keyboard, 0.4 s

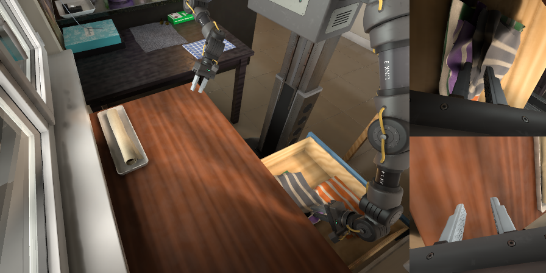R -46 696 906, -42 80 -43, -72 -58 -39, 40. L 431 882 364, -38 74 55, -34 -67 66, 21. Camera 1606, -1 76 65, 100 1 0

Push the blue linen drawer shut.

L> d7 r13 s10
